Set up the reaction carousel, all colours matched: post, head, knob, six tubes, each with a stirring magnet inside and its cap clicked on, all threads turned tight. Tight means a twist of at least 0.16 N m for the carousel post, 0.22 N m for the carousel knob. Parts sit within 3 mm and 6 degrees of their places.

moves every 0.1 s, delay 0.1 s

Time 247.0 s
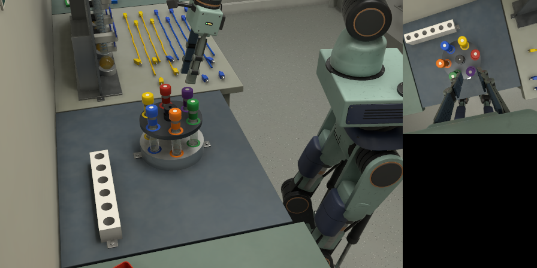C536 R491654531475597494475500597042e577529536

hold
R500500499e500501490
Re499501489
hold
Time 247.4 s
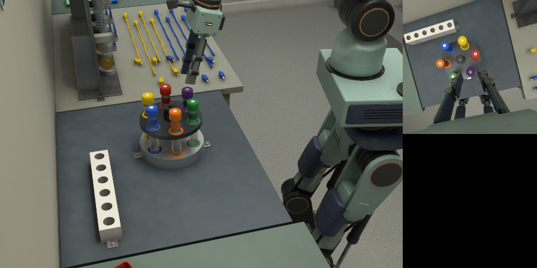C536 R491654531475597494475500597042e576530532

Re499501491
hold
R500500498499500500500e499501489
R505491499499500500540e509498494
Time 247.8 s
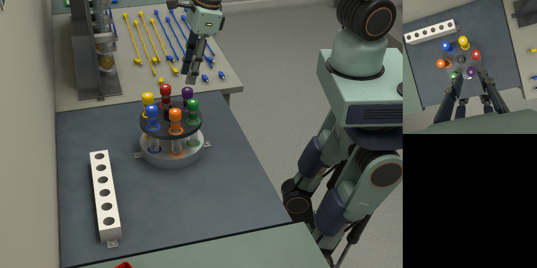C536 R491654530475597494475500597042e576530529

R514475495500500500540
R523469493501500500540
R528474492501500500535
R524485492
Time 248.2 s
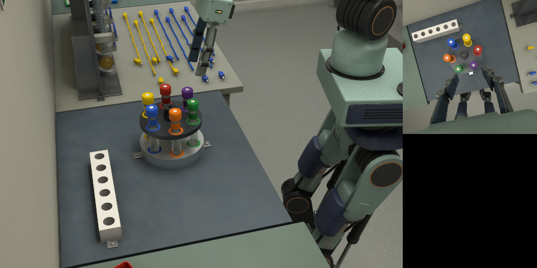C536 R498644528475597494475499597074e587527531

R517493494
R509497497
R504499498
hold
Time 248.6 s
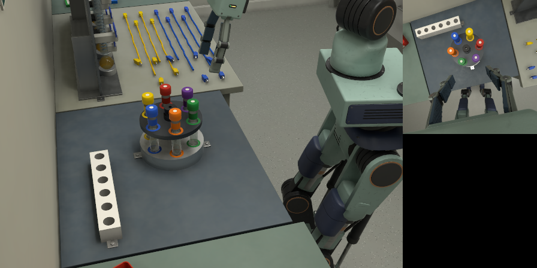C536 R505641526475597494476499597089e597526537

R501500500
hold
hold
hold
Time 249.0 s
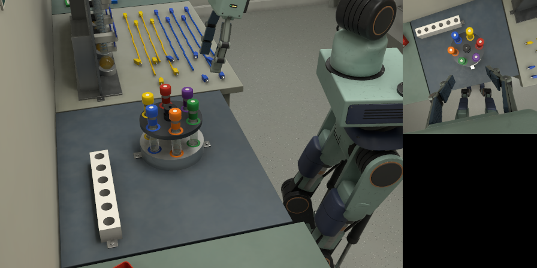C536 R505641526475597494475499597089e597526537

hold
hold
hold
hold
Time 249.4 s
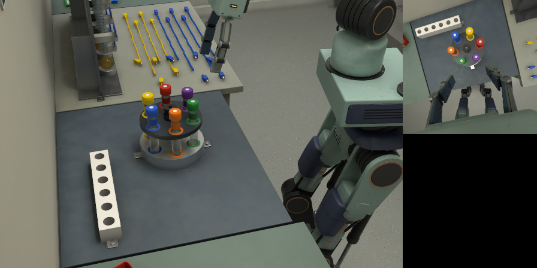C536 R505641526475597494475499597089e597526537

done
